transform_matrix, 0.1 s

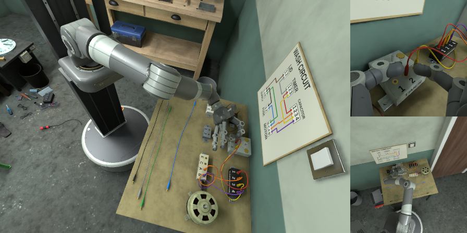R 746 306 72, 94 -24 -24, -23 -97 7, 15, tips 0 -20 158, 30 121 160, 0 18 160, -30 124 157. Base. Camera 706 -201 760, -31 45 -84, 71 70 11
matrix: 0.246 -0.231 0.941 0.746 0.013 -0.970 -0.241 0.306 0.969 0.072 -0.236 0.072; gripper: 0.015; thumb: 0.000 -0.020 0.158; index: 0.030 0.121 0.160; middle: 0.000 0.018 0.160; ring: -0.030 0.124 0.157
base: 0.000 0.000 0.000

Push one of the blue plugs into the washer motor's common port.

matrix: 0.302 -0.239 0.923 0.724 -0.008 -0.969 -0.248 0.312 0.953 0.067 -0.295 0.097; gripper: 0.014; index: 0.030 0.124 0.157
